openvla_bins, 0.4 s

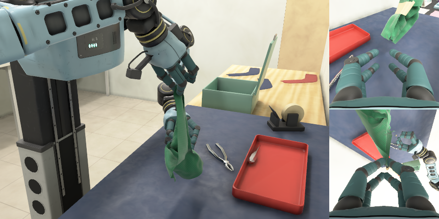R 43 -58 658, 46 60 66, -62 -31 72, 0, tips 21 -3 131, 19 9 134, -19 5 132, -19 -4 132. L 63 104 885, 25 71 -66, -96 9 -26, 21, tips 18 19 132, 19 -19 131, -19 -19 131, -19 19 131. Base. Camera 485, 1 -94 -35

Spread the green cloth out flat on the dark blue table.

128 128 128 128 128 128 0 128 128 128 128 128 128 128 128 128 128 128 128 128 128 128 128 128 128 50 128 128 128 128 128 128 128 128 128 128 128 128 128 128 128
